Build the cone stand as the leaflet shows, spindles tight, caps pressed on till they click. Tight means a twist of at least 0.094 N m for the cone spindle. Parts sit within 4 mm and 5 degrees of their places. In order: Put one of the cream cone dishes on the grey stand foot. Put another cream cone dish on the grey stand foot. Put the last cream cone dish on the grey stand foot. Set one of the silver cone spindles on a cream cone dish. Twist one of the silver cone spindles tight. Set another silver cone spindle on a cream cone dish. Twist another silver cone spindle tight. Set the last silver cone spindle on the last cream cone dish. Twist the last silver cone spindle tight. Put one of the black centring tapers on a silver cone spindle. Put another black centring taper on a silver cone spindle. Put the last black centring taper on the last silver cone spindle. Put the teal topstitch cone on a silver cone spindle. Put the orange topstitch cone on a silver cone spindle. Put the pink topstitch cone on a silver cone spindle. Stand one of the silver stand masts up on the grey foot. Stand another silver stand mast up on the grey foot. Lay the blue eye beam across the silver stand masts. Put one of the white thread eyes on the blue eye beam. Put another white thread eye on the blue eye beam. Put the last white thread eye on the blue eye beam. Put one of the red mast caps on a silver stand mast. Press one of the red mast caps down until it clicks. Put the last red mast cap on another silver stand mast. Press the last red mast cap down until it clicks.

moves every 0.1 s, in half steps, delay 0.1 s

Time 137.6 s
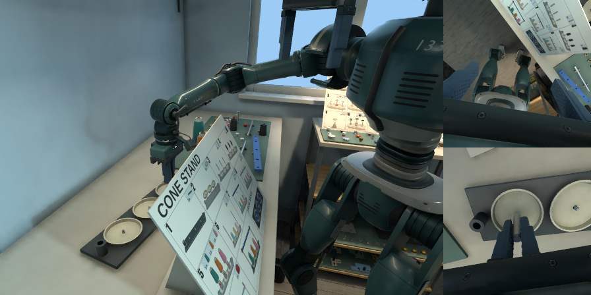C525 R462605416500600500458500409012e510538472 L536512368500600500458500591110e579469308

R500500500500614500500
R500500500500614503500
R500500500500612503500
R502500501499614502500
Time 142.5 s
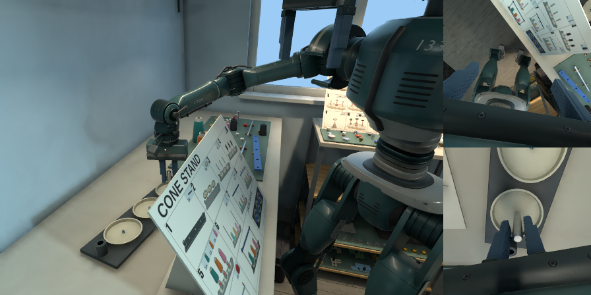C525 R462605416500600499400500491021e511540472 L536512368500600500458500591110e579469308

R500500500501394498500
R500500500500394500500
R500500500500394500500
R500500500501394498500
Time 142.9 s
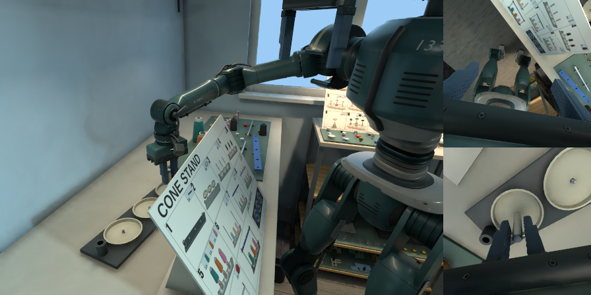C525 R462605416500600500436500423021e510538472 L536512368500600500458500591110e579469308

R500500500501394498500
R500500500500394497500
R500500500501394498500
R500500500500418500500
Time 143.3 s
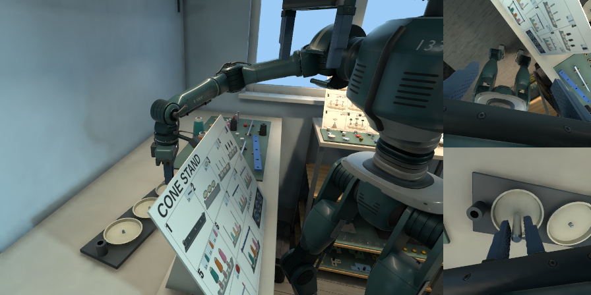C525 R462605416500600500509500400021e510537472 L536512368500600500458500591110e579469308

R500500500500458500500
hold
hold
R500500500500500500479
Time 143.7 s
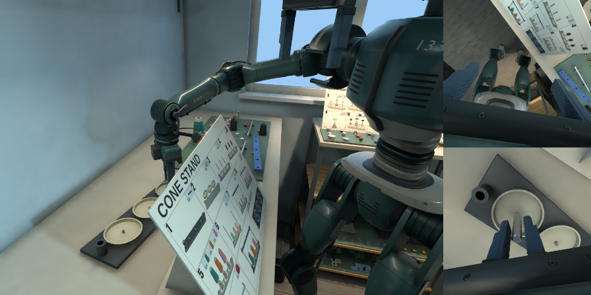C525 R462605416500600500545500411021e510536472 L536512368500600500458500591110e579469308

hold
hold
hold
R500500500500526500500
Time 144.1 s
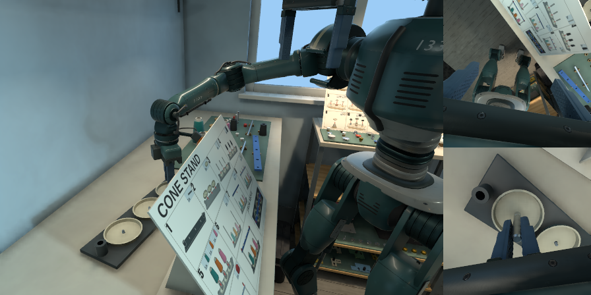C525 R462605416500600500545500411012e510536472 L536512368500600500458500591110e579469308

R500500500500568500500
R500500500502598501500
R500500500502608501500
R500500500500610503500
